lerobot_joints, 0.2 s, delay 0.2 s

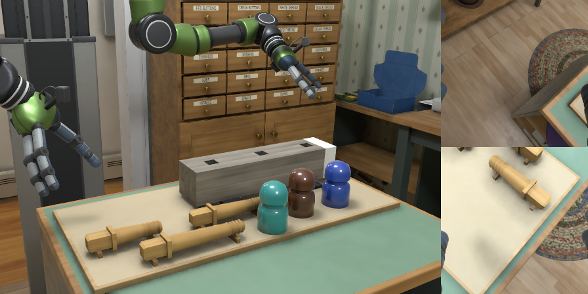R joints -11 4 90 48 -98 39, 515 -3 130, 39 42 -82, 80 -60 7, 126, tips 0 -75 146, 12 74 147, -12 74 147. L joints 97 -2 98 60 -97 39, 196 675 168, 45 55 -71, 80 -59 5, 126, tips 0 75 145, 12 -74 147, -12 -74 147. Torso joints 816. Base. Camera 1321 -55 433, -88 36 -32, 37 93 2
{"right_j1.pos": -10.6, "right_j2.pos": 4.3, "right_j3.pos": 90.4, "right_j4.pos": 48.1, "right_j5.pos": -97.5, "right_j6.pos": 38.5, "right_grip.pos": 100, "right_thumb_x.pos": 0.0, "right_thumb_y.pos": -74.8, "right_thumb_z.pos": 145.6, "right_index_x.pos": 11.5, "right_index_y.pos": 73.6, "right_index_z.pos": 146.8, "right_middle_x.pos": -11.5, "right_middle_y.pos": 73.6, "right_middle_z.pos": 146.8, "left_j1.pos": 96.5, "left_j2.pos": -1.7, "left_j3.pos": 98.4, "left_j4.pos": 59.9, "left_j5.pos": -96.8, "left_j6.pos": 38.6, "left_grip.pos": 100, "left_thumb_x.pos": 0.0, "left_thumb_y.pos": 75.2, "left_thumb_z.pos": 145.4, "left_index_x.pos": 11.5, "left_index_y.pos": -74.1, "left_index_z.pos": 146.5, "left_middle_x.pos": -11.5, "left_middle_y.pos": -74.1, "left_middle_z.pos": 146.5, "t1.pos": 816.4, "forward.pos": 0.0, "left.pos": 0.0, "turn_left.pos": 0.0}

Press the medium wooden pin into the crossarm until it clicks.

{"right_j1.pos": -10.1, "right_j2.pos": 4.2, "right_j3.pos": 90.3, "right_j4.pos": 48.3, "right_j5.pos": -97.8, "right_j6.pos": 38.2, "right_grip.pos": 100, "right_thumb_x.pos": 0.0, "right_thumb_y.pos": -74.8, "right_thumb_z.pos": 145.6, "right_index_x.pos": 11.5, "right_index_y.pos": 73.6, "right_index_z.pos": 146.8, "right_middle_x.pos": -11.5, "right_middle_y.pos": 73.6, "right_middle_z.pos": 146.8, "left_j1.pos": 96.5, "left_j2.pos": -2.2, "left_j3.pos": 99.1, "left_j4.pos": 59.9, "left_j5.pos": -96.9, "left_j6.pos": 38.6, "left_grip.pos": 100, "left_thumb_x.pos": 0.0, "left_thumb_y.pos": 75.2, "left_thumb_z.pos": 145.4, "left_index_x.pos": 11.5, "left_index_y.pos": -74.1, "left_index_z.pos": 146.5, "left_middle_x.pos": -11.5, "left_middle_y.pos": -74.1, "left_middle_z.pos": 146.5, "t1.pos": 816.4, "forward.pos": 4.1, "left.pos": -81.4, "turn_left.pos": 3.1}
